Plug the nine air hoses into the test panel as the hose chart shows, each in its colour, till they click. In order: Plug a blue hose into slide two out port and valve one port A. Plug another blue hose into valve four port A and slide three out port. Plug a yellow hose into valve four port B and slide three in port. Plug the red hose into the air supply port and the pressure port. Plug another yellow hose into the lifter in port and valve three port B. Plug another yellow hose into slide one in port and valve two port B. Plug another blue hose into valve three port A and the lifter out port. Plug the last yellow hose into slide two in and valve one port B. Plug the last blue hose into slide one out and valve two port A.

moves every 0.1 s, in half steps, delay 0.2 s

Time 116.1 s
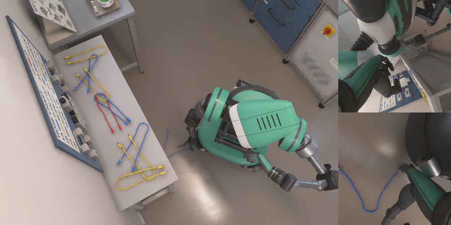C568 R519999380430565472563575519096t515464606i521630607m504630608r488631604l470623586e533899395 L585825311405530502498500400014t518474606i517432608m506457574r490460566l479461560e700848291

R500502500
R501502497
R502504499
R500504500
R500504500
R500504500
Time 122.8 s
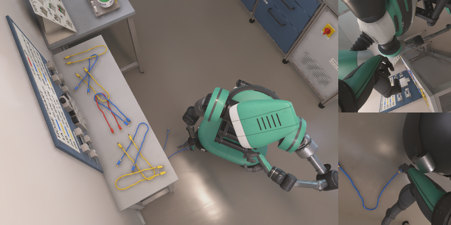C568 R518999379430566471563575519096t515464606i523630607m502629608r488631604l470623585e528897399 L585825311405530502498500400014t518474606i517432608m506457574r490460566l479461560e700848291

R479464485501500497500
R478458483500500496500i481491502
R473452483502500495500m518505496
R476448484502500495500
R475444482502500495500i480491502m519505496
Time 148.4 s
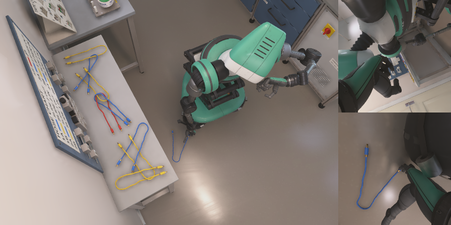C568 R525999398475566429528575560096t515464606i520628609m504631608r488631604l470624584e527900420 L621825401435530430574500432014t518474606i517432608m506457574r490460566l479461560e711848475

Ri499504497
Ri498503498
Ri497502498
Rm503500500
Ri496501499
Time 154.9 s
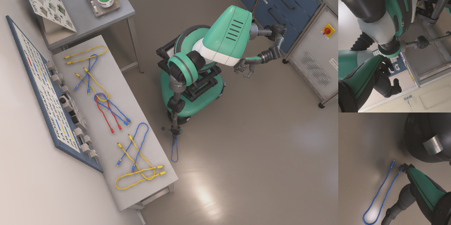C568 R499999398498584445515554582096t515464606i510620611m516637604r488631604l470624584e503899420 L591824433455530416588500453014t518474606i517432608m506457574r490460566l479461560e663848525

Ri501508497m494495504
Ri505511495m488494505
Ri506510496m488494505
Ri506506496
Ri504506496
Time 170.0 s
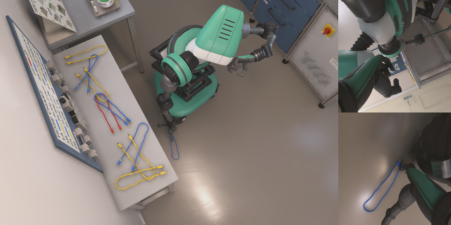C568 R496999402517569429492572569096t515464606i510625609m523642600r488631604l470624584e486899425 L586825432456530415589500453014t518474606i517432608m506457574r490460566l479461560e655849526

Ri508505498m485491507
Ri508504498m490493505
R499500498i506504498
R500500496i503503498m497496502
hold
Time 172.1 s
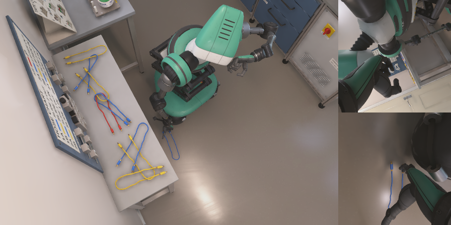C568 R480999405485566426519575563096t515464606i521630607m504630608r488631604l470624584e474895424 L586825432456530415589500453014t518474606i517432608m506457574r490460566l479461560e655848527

hold
Rt502501501i500501500
Rt517514509i503505498m500504500r499501500
Rt547545512i507510493m501513499r497506498l497501499
Rt560581498i510512489m501519496r494509497l491501499
Rt540601474i510509491m501519491r492513492l489501498
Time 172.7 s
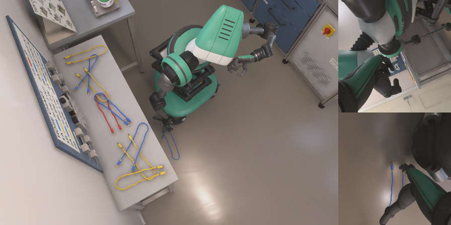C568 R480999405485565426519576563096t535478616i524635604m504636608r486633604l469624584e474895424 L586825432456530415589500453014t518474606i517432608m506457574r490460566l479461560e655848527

Rt512578470i506506494m501511493r493511491l488500498
Rt493543480i503503496l491500498
Rm501502498l492499499
Rt493508498
Rt496505498i500498502m500496505r500496505l498497503
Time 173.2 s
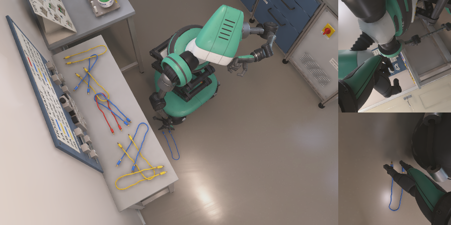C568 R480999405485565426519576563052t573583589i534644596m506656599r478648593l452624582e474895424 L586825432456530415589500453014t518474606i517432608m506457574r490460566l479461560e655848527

Ri500498502l500497504
Rr500496505
Ri500501499l501498502
Rt499501500i500504495m500499501r500499501l500501498
Rt498502499i500503497m500497503r500498502l501500500
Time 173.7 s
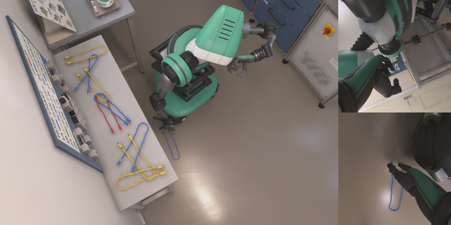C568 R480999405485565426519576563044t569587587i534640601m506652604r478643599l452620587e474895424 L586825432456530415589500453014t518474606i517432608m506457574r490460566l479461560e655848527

Ri500500499m500495505r500497504l501497504
Rm500495505r500496504l501496505
Rt501499500m500502498r500501499l500499500
Rm500504496
Ri500501500
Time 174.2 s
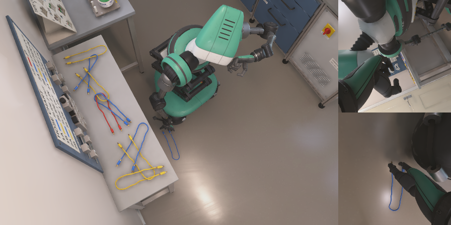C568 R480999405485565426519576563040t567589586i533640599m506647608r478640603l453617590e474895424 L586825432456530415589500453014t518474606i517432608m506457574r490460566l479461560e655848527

Ri500497504m500498502r500499501l500497503
Ri499490509m500490509r501493507l501493507
Ri499490509m500487511r501488510
Ri499496503m500494505r501489509l502494505
Ri499496503m500495504r501496503l501496504
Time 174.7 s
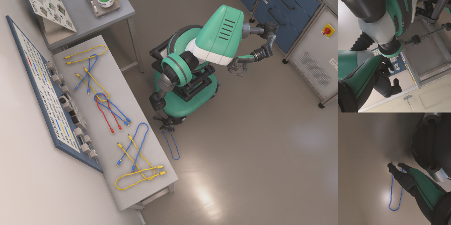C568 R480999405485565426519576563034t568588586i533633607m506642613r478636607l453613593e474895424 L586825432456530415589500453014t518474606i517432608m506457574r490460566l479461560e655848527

Ri500499500m500499501r500499501l501499501
Rt499500500i500498502m500497502r500498501l501498502
Rt497502499i500496503m500497502r500496502l501498501
Rt501499500i500498502m500499500r500499501l500499500
hold
Ri500501499
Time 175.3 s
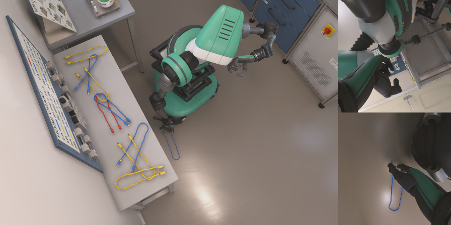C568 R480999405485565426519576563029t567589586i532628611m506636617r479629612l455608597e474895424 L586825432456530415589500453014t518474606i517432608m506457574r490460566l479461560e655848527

Rm500501500
R499500498
R500504496
R499506492
R500508494
R497510493
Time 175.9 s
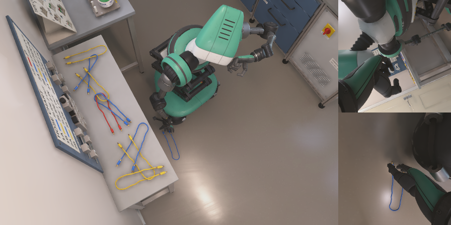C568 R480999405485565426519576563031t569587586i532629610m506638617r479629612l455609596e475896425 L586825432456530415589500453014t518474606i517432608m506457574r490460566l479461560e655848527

R501512497
R499512498
R500510500
R498510501
R501508502
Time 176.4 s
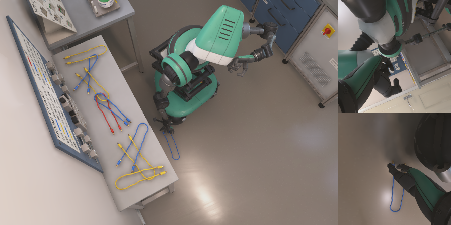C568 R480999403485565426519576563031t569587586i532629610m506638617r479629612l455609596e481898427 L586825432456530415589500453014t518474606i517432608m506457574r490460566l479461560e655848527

R498506501
hold
hold
hold
hold
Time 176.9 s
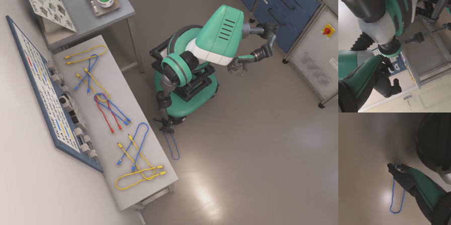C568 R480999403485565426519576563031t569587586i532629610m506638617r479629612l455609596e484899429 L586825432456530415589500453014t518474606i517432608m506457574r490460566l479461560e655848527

B500501500
B501502500
B502504500
B502505500
B502507500
B503508500
B504509500
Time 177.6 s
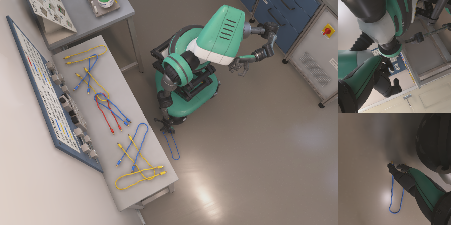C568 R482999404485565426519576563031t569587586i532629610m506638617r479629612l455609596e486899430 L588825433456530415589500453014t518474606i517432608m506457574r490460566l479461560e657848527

B504509500
R501500502 B504510500
B504510500
B504510500
B504510500
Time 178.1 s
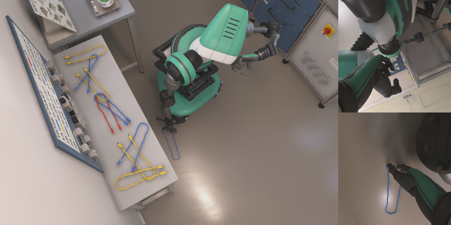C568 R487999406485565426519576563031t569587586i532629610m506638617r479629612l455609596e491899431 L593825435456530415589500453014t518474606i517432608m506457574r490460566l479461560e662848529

B504510500
B504509500
B503507500
B503506500
B502505500
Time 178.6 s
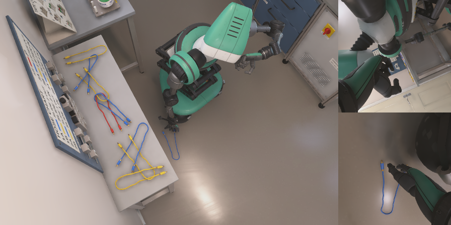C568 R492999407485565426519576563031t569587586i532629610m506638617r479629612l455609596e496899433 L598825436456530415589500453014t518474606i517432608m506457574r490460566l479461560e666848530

B502504500
hold
B501501500
B501503500
B502506500
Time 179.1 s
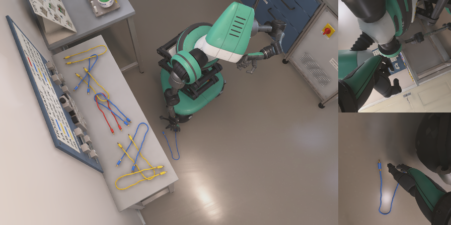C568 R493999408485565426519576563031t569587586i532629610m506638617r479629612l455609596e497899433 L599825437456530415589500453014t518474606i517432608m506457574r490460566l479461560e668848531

B503508500
B503508500
B503506500
B502504500
hold
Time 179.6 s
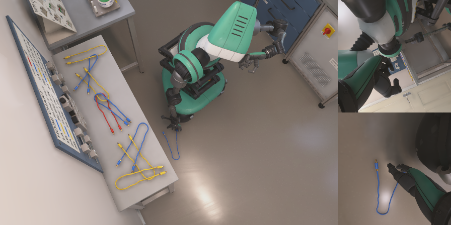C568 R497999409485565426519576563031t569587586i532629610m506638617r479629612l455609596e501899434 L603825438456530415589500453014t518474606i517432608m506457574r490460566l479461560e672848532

hold
hold
hold
hold
R501494497
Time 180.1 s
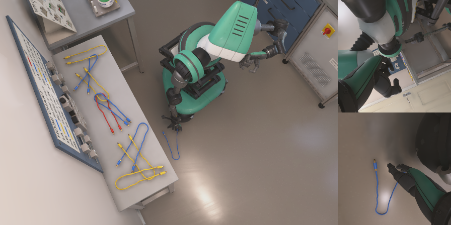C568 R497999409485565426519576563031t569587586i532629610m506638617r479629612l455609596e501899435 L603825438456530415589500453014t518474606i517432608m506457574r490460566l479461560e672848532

R502488499
R506482500500498500500
R515480500500494500500
R533482497500486500500
R553486498500478500500
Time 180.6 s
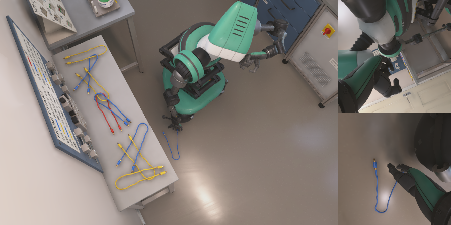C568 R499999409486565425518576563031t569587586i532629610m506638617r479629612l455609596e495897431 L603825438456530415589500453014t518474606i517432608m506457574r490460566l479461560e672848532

R566490497500474500500
R568494496500474500500
R554498495500480500500
R538498497500486500500
R517498499500492500500
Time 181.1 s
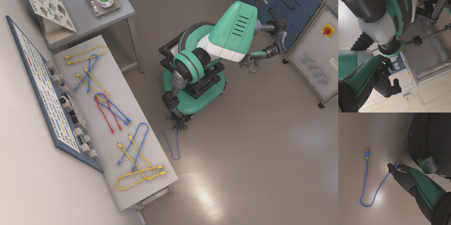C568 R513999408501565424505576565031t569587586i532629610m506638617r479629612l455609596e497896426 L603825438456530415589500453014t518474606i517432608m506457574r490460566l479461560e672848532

R507500501
hold
hold
hold
B499497500
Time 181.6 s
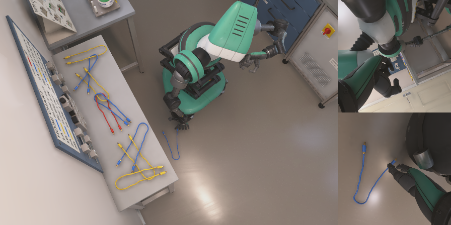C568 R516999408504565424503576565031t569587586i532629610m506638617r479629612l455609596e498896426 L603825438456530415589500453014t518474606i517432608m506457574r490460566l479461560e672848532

B495488500
B491479500
B490478500
B494487500
hold
hold
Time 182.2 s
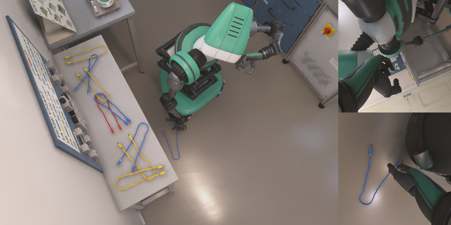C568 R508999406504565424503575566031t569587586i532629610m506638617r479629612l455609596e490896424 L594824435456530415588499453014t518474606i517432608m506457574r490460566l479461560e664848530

hold
hold
hold
hold
hold
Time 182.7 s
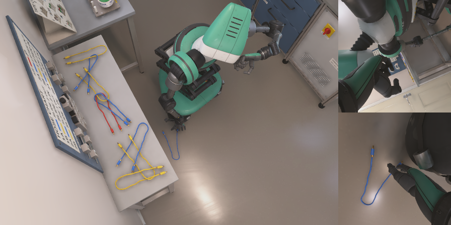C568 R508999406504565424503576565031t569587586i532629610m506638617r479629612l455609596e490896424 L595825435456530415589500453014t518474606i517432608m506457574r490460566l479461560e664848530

hold
R496506506500502500500
R494512511500504500500
R494516511500504500500
R497516503500504500500
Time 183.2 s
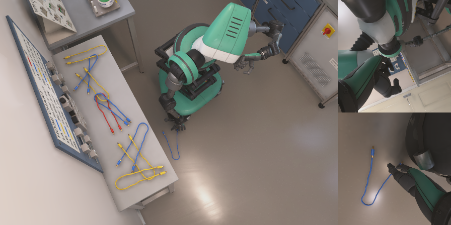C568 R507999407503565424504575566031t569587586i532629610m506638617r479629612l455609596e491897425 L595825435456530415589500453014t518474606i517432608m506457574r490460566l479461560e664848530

R498516501
R501514502500502500500
R499510503
hold
hold
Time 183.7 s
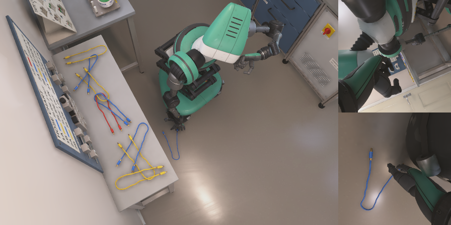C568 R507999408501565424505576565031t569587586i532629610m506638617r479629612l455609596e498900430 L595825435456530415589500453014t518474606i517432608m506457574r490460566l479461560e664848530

R500500500
hold
hold
R500500500
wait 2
R500502500
